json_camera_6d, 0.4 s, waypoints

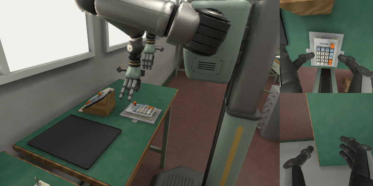R 67 -195 1175, -2 91 41, -38 37 -84, 72, tips 0 -45 145, 23 44 147, 0 44 147, -23 44 147. L -32 -1 887, -4 91 40, 38 -36 85, 60, tips 0 39 137, 23 -103 129, 0 -39 139, -23 -103 129. Base. Camera 479, 3 -91 -41
{"right": {"position": [0.067, -0.195, 1.175], "rotation": [0.924, 0.176, -0.340, -0.382, 0.375, -0.845], "gripper": 0.072, "thumb": [0.000, -0.045, 0.145], "index": [0.023, 0.044, 0.147], "middle": [0.000, 0.044, 0.147], "ring": [-0.023, 0.044, 0.147]}, "left": {"position": [-0.032, -0.001, 0.887], "rotation": [-0.922, -0.190, 0.336, 0.384, -0.358, 0.851], "gripper": 0.060, "thumb": [0.000, 0.039, 0.137], "index": [0.023, -0.103, 0.129], "middle": [0.000, -0.039, 0.139], "ring": [-0.023, -0.103, 0.129]}, "base": [0.000, 0.000, 0.000]}

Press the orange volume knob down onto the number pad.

{"right": {"position": [0.067, -0.195, 1.174], "rotation": [0.923, 0.178, -0.340, -0.383, 0.368, -0.847], "gripper": 0.072, "thumb": [0.000, -0.045, 0.145], "index": [0.023, 0.044, 0.146], "middle": [0.000, 0.044, 0.146], "ring": [-0.023, 0.045, 0.148]}, "left": {"position": [-0.055, -0.002, 0.787], "rotation": [-0.922, -0.189, 0.337, 0.384, -0.359, 0.851], "gripper": 0.088, "thumb": [0.000, 0.053, 0.145], "index": [0.023, -0.102, 0.130], "middle": [0.000, -0.052, 0.147], "ring": [-0.023, -0.103, 0.129]}, "base": [0.000, 0.000, 0.000]}
